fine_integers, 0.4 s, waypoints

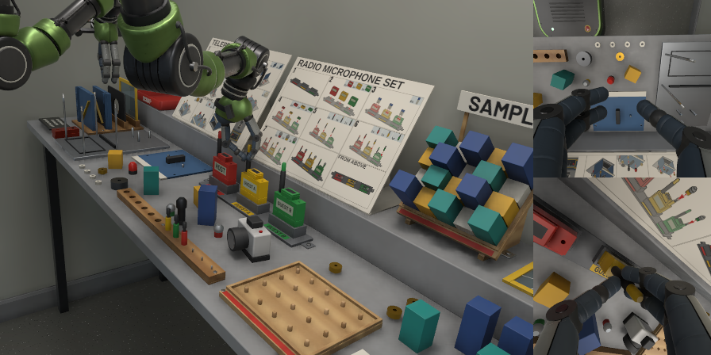R 539 41 135, 23 -26 -94, 64 -69 35, 1, tips 0 -9 145, 12 8 146, -12 9 146. L 328 400 272, 0 -1 -100, 11 99 -1, 31, tips 0 25 145, 12 -23 147, -12 -24 146. Base. Camera -111 -848 501, 59 73 -36, 79 -60 8
53911,4106,13477,26121,10166,1655,69,0,-945,14535,1152,811,14627,-1151,858,14613,32822,39952,27184,-1650,-31334,86,3128,0,2494,14530,1152,-2319,14656,-1151,-2368,14640,0,0,0

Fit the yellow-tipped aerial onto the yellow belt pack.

54320,4230,13472,27908,-958,-275,0,0,-432,14311,1152,476,14517,-1151,534,14502,32800,39982,27242,-1845,-31386,41,3121,0,2407,14509,1152,-2335,14655,-1151,-2293,14629,25,16,-1
